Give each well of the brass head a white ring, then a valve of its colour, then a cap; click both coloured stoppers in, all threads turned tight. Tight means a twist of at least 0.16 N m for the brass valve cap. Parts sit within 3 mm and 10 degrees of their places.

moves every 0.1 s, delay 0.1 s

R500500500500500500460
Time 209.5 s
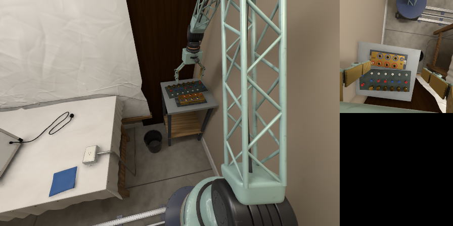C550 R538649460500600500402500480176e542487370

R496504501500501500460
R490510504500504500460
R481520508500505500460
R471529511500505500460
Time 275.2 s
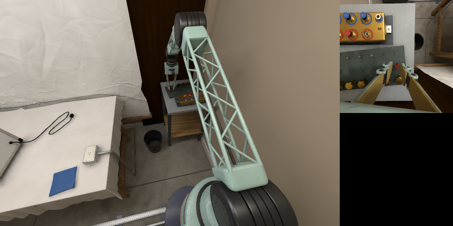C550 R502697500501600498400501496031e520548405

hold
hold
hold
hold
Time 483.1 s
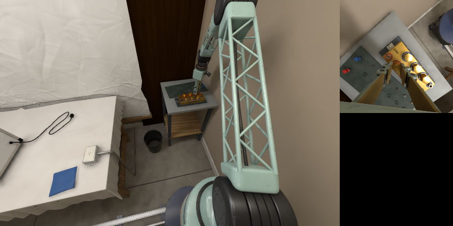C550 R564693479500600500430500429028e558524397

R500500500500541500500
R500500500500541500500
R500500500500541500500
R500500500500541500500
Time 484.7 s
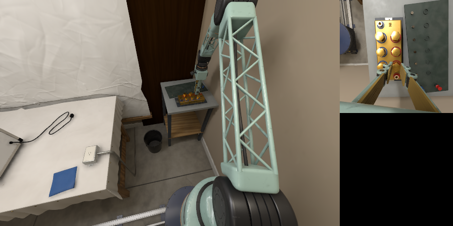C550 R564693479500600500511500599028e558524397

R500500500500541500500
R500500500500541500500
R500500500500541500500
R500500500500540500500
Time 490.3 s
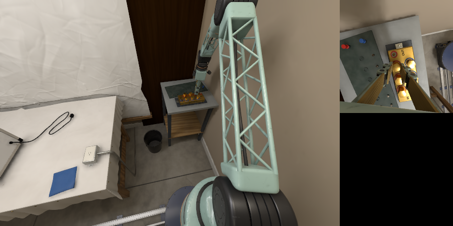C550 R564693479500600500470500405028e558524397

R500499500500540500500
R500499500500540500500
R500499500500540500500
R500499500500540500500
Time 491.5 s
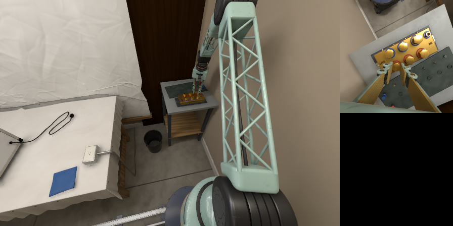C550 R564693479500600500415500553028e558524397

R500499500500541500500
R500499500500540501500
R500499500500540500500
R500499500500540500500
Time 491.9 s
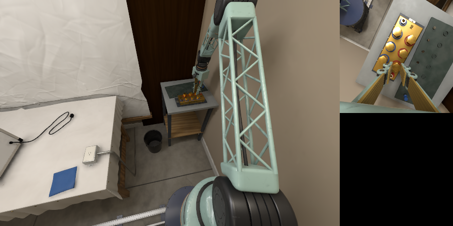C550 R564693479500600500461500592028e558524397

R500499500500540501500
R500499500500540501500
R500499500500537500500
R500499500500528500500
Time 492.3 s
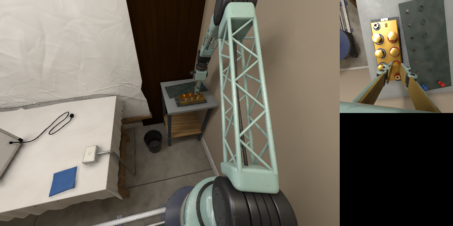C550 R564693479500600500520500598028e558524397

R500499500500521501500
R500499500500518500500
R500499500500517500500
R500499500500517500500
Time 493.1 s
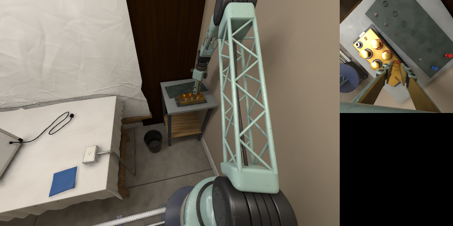C550 R564693479500600500562500579029e558524397

R500500500500503500510
R500500500500503500508
hold
hold
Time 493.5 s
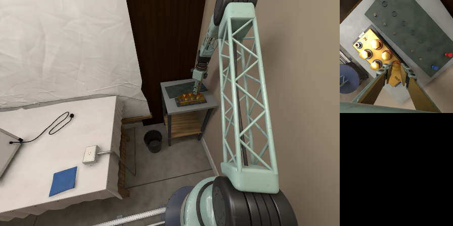C550 R564693479500600500562500578037e558524397

hold
hold
R500498500500492500500
R500497500500484500500
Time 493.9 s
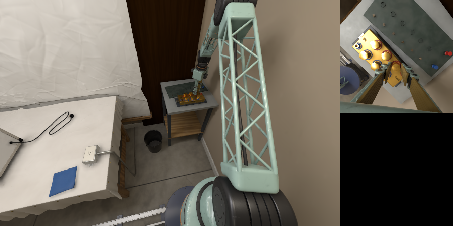C550 R564693479500600500563500578037e558524397

R500494500500482500500
R500492500500482500500
R500491500500481500500
R500491500500481500500
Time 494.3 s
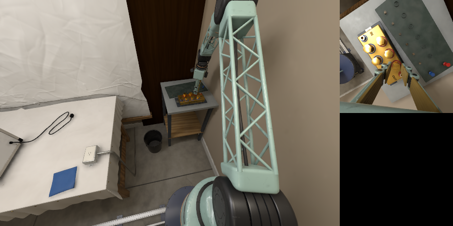C550 R564691479500600500539500592037e558522396

R501492501500482500500
R502493502500482500500
R504496506500482500500
R506498509499482500500
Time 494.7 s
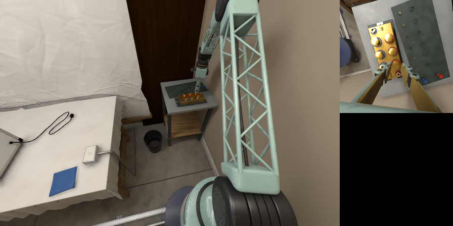C550 R564687480500600501512499599037e558521395

R509499512499482500500
R510500514500482500500
R511501516501482500500
R511502516501482500490
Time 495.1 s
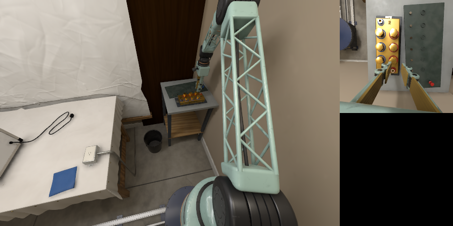C550 R568687485500600500484500599037e561525398

R512503517501482500500
R512502517501482500500
R512502517501482500500
R512503517501482500500
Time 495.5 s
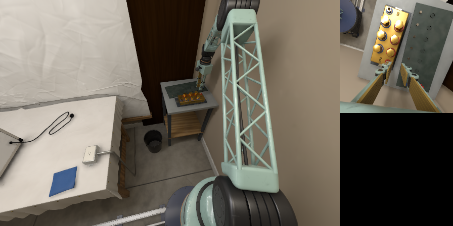C550 R573688493500600500457500590027e564532400

R512502517501482500500
R512502516501482499500
R512503517501482499500
R512503517501482500500
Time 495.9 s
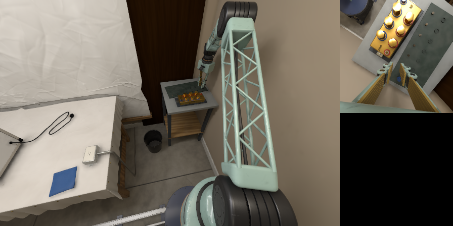C550 R579689500500600499434500575027e567539403

R512503517501482500500
R512503516501482500500
R512503515501482500500
R512505516501482500500
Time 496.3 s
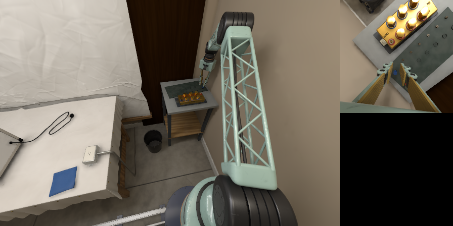C550 R584690507499600499416500554027e570548406

R510505514501482499500
R508506513501482499500
R507507511501482500500
R506507509501482500500
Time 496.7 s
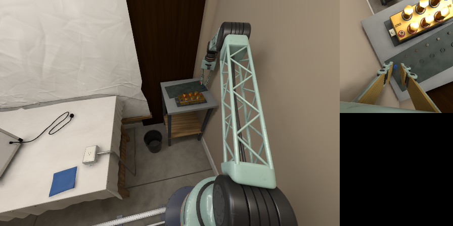C550 R588692513500600499404500529027e572557409

R504508505502482500500
R502508502501482500500
R501506501501482500500
R500506501501482500500
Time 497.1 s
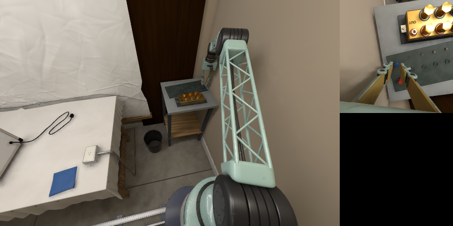C550 R590695515499600499400499501027e573561409

R500503500501486499500
R500502500500490499500
R500501500500495500500
hold
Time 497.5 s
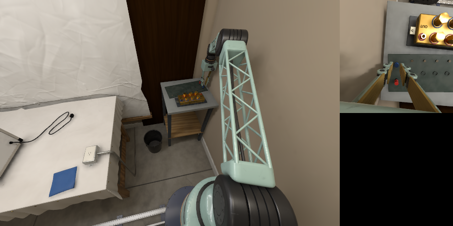C550 R590697515500600500402500482027e573561409

R500500500500500500500
hold
R500501500
R500506500
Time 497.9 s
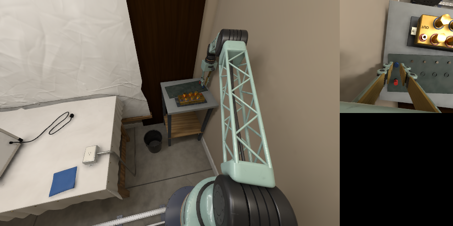C550 R590697515500600500402500481027e573561410

R499511500
R499515500
R500514500
R500510500
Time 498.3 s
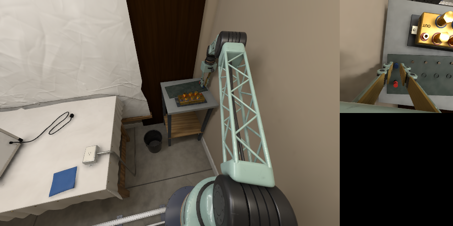C550 R589702515500600500402500481027e573565411

R500506500501500500480
R500503500
R500501500500500500500
R500500500
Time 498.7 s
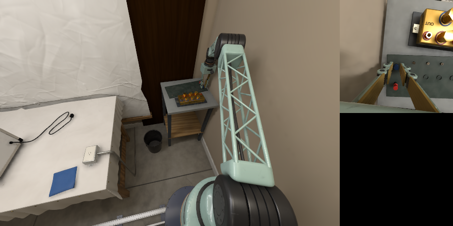C550 R589704515500600500402500481021e573566411

hold
hold
hold
hold
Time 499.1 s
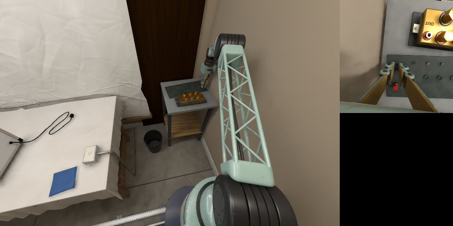C550 R589704515500600500402500481014e573566411

R500492500
R500483500
R497471497
R493466493
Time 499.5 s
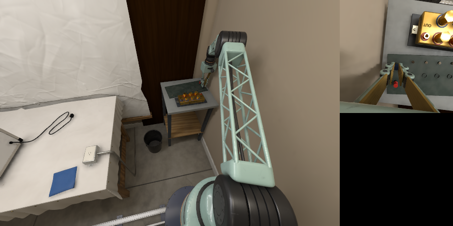C550 R589697514500600501402500481014e572560409

R481469483
R470478472
R463489466
R462492465
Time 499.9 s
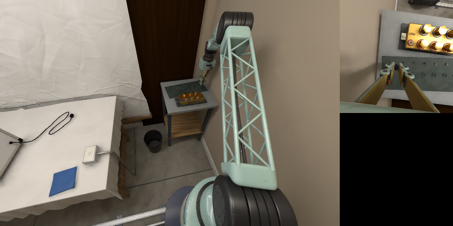C550 R578687504501600502402501481014e566539404

R462495465
R462496464
R462496465
R462496465
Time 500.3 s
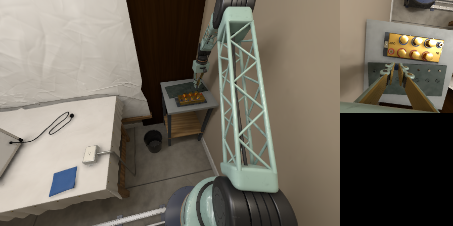C550 R561685489501600502402501481014e556524397

R462496465
R462496465
R462496465
R462496465
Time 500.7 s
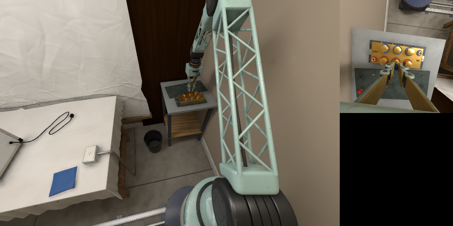C550 R545684473501600502402501481014e545513391

R462498466
R464502467
R472510474
R481517483
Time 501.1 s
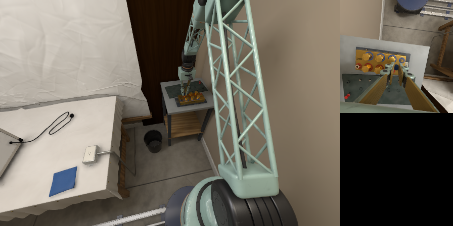C550 R530684460501600502402501481014e536507387

R491518492
R497513498
R500506500
hold
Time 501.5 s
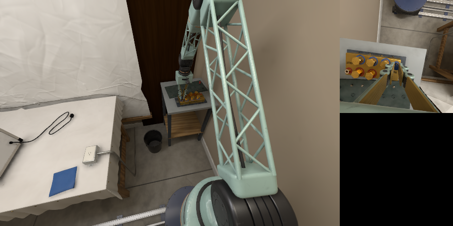C550 R527690458500600500402500481014e534510388

hold
hold
R499505500
R499510500
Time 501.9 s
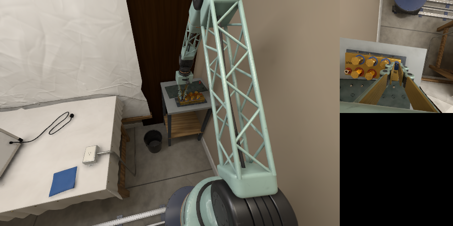C550 R527691458500600500402500481014e534511389

R500511500
R500510500
hold
hold
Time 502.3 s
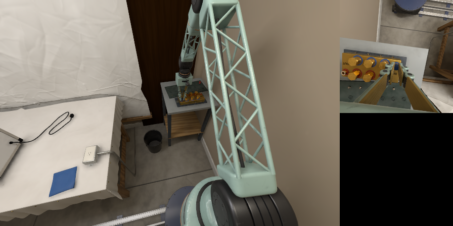C550 R527694458500600500402500481014e534513390

hold
R500501501
R500503501
R499501500
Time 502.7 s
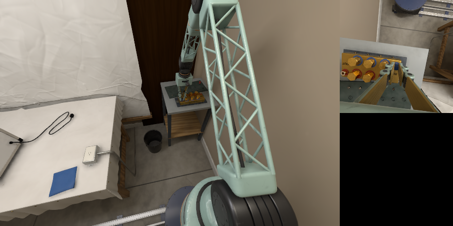C550 R528694458500600500402500481014e534513391

R499500500
hold
hold
R500498501
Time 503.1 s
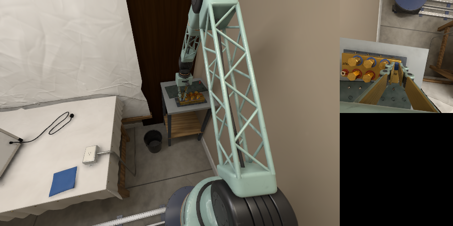C550 R527694458500600500402500481014e534513390

hold
hold
R500500500
hold
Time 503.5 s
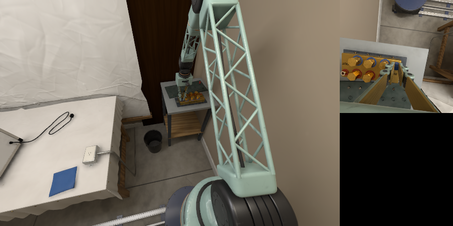C550 R528694458500600500402500481014e534513390

hold
hold
R500500500500500500510
R500500500500500500509
hold
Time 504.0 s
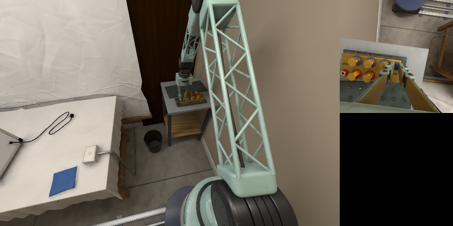C550 R528694458500600500402500481025e534513390

hold
hold
hold
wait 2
R500491500500501500504
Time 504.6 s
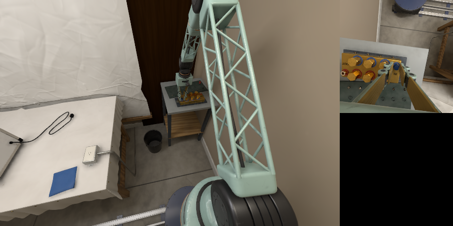C550 R528694458500600500402500481024e534513390

R500481500501503500500
R501473501502504500500
R503474505501504500500
R512482518501503500500
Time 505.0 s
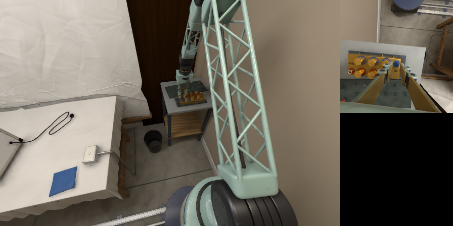C550 R528684459500600503401500486028e535506386

R523492530501503501500
R529501539501504501500
R531506541501504500500
R531507542502504500500
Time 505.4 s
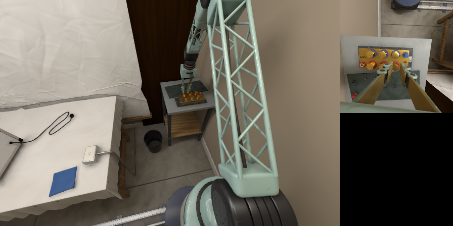C550 R539683474499600503400500492028e543512390

R531508542503504500500
R531507542503503499500
R531508542503503499500
R531508542503504499500
